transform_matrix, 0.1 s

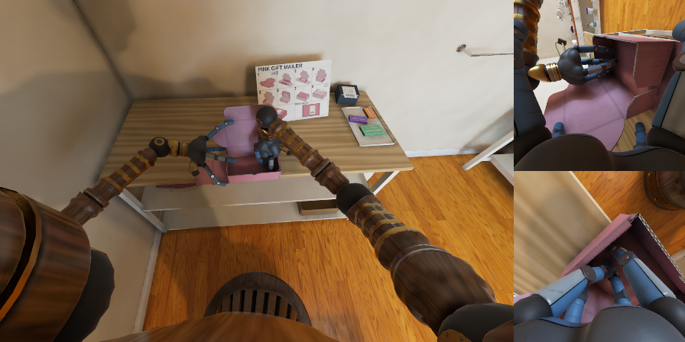R 704 30 833, 3 -10 -99, -25 96 -11, 0, tips 0 24 161, 32 5 190, 0 29 188, -31 4 190. L 650 206 926, 26 -92 -31, -68 5 -73, 195, tips 0 137 159, 137 0 162, 0 -138 162, -138 0 162. Base. Head 8 55. Camera 106 13 1608, 57 8 -82, 14 -99 0
right matrix: -0.969 -0.247 0.029 0.704 -0.248 0.963 -0.103 0.030 -0.002 -0.107 -0.994 0.833; gripper: 0.000; thumb: 0.000 0.024 0.161; index: 0.032 0.005 0.190; middle: 0.000 0.029 0.188; ring: -0.031 0.004 0.190
left matrix: -0.685 -0.682 0.257 0.650 -0.396 0.052 -0.917 0.206 0.612 -0.730 -0.305 0.926; gripper: 0.195; thumb: 0.000 0.137 0.159; index: 0.137 0.000 0.162; middle: 0.000 -0.138 0.162; ring: -0.138 0.000 0.162
base: 0.000 0.000 0.000
head: 0.140 0.958

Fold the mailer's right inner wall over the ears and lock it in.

right matrix: -0.969 -0.245 0.032 0.704 -0.247 0.962 -0.118 0.028 -0.002 -0.122 -0.993 0.824; thumb: 0.000 0.026 0.160; middle: -0.001 0.029 0.188; ring: -0.032 0.002 0.190
left matrix: -0.682 -0.685 0.257 0.655 -0.396 0.050 -0.917 0.190 0.615 -0.727 -0.305 0.926; index: 0.138 0.000 0.162; middle: 0.000 -0.138 0.161
head: 0.143 0.959
